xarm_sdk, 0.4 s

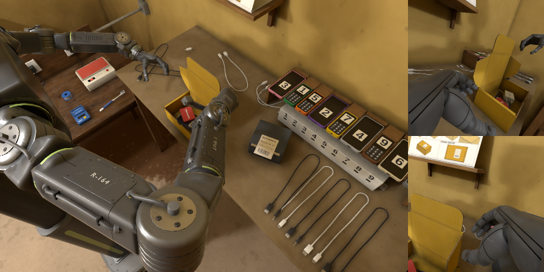R 506 -212 1086, 15 56 -82, 97 6 22, 32, tips 13 17 105, 18 62 105, 3 62 105, -11 62 102, -23 63 92. L 478 138 973, -33 -79 -52, -89 45 -11, 68, tips 13 1 105, 17 -79 105, 3 -79 106, -11 -80 102, -23 -81 90. Base. Camera 193 -600 1668, 29 46 -84, 76 -64 -9
right.set_servo_cartesian([505.9, -212.0, 1086.0, 164.7, -32.3, 102.1])
right.set_gripper_position(342)
right.move_thumb(12.6, 16.7, 104.8)
right.move_index(17.6, 61.6, 105.4)
right.move_middle(3.5, 61.9, 105.3)
right.move_ring(-10.7, 62.5, 102.4)
right.move_little(-23.2, 63.3, 91.6)
left.set_servo_cartesian([477.6, 137.7, 973.5, -167.6, -58.1, -127.3])
left.set_gripper_position(718)
left.move_thumb(13.0, 1.4, 104.7)
left.move_index(17.4, -79.4, 105.4)
left.move_middle(3.3, -79.2, 105.7)
left.move_ring(-10.5, -80.2, 101.9)
left.move_little(-23.1, -80.6, 89.5)
base.move(0.0, 0.0, 0.0)

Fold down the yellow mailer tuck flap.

right.set_servo_cartesian([549.2, -131.5, 1123.9, 168.5, -28.1, 95.6])
right.set_gripper_position(335)
right.move_middle(3.4, 61.9, 105.4)
right.move_ring(-10.7, 62.3, 102.4)
right.move_little(-23.1, 63.1, 91.7)
left.set_servo_cartesian([536.5, 120.2, 967.1, -166.8, -67.3, -120.5])
left.set_gripper_position(717)
left.move_thumb(13.1, 0.9, 104.7)
left.move_index(17.2, -79.4, 105.3)
left.move_middle(3.3, -79.4, 105.7)
left.move_ring(-10.5, -79.8, 101.9)
base.move(0.1, -0.2, 0.0)
